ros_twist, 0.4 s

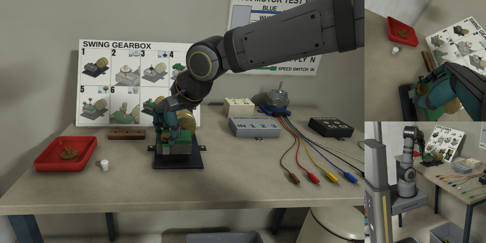R 391 319 939, -1 -2 -100, 79 61 -2, 17, tips 14 19 104, 14 60 106, 5 38 53. Base. Camera -33 319 1179, 90 -8 -42, -7 -100 4

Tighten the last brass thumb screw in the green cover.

twist: {linear: {x: 0.001, y: 0.001, z: 0.002}, angular: {x: 0.01, y: 0.00, z: 1.82}}
gripper: {position: 0.017}
thumb: {thumb_x: -0.003, thumb_y: -0.001, thumb_z: 0.000}
index: {index_x: -0.002, index_y: 0.003, index_z: 0.000}
middle: {middle_x: 0.000, middle_y: 0.000, middle_z: 0.010}
cmd_vel: {linear: {x: 0.000, y: 0.000}, angular: {z: 0.000}}
